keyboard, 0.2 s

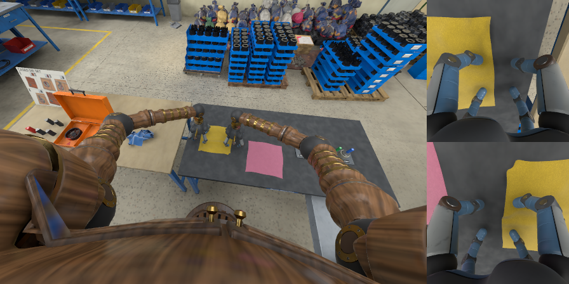R 156 924 552, 5 100 -1, -58 4 82, 93, tips 0 -54 179, 58 -1 179, -2 59 179, -54 0 179. L -106 924 595, -5 100 1, -81 -4 -58, 91, tips 0 52 179, 59 3 179, -3 -58 179, -55 0 179. Base. Camera 1744, 0 86 50, 100 0 0

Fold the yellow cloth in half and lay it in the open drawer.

R> a2 x9 thumb 0 3 0 index -2 0 0 middle 0 -2 0 ring 2 0 0 L> d2 x10 thumb 0 -4 0 index -2 0 0 middle 1 2 0 ring 3 0 0
